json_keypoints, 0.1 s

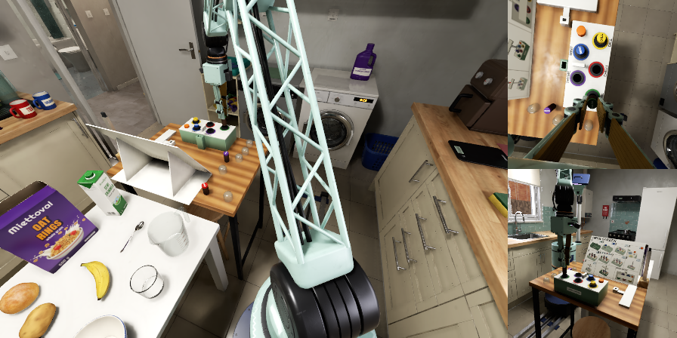R 814 -385 172, 0 1 -100, 42 -91 0, 24. Base. Camera 39 152 659, 52 -51 -69, -70 -71 0
{"arm": {"points": [813.3, -385.3, 292.1, 804.2, -364.6, 172.2, 822.9, -404.6, 172.0]}, "base": [0.0, 0.0, 0.000]}

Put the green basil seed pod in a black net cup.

{"arm": {"points": [814.7, -385.2, 291.1, 806.4, -366.3, 171.1, 823.6, -402.9, 171.0]}, "base": [0.0, -0.1, 0.000]}
